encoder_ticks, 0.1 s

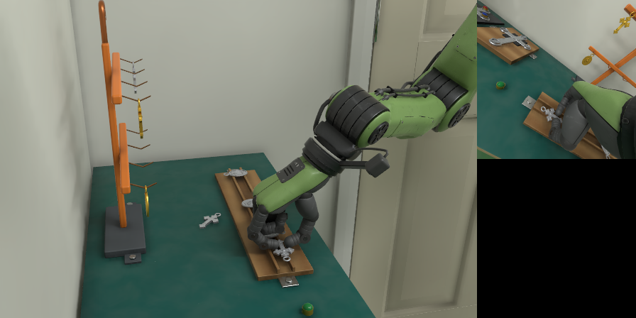R joints 6 24 98 -75 39, 508 -359 13, 0 -3 -100, 81 -59 1, 1, tips 18 34 106, 19 57 107, 7 44 70, -10 41 61. Torso joints 708. Camera 1023 41 438, -67 -63 -40, -68 73 0
2119,2323,3165,1195,2496,1,18,34,106,19,57,107,7,44,70,-10,41,61,708

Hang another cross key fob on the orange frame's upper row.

2121,2325,3174,1185,2496,0,18,40,103,19,52,105,7,44,67,-10,41,60,708
